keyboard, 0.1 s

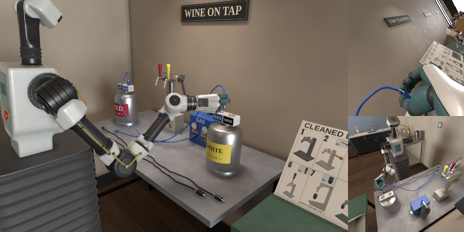R 211 274 1041, 70 19 69, 72 -21 -67, 9, tips 15 36 123, 23 59 125, 6 62 125, -10 43 56, -22 41 51. Base. Camera 1363, 0 32 95, 100 -1 0

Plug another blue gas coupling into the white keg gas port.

> d6 w4 i3 e1 x9
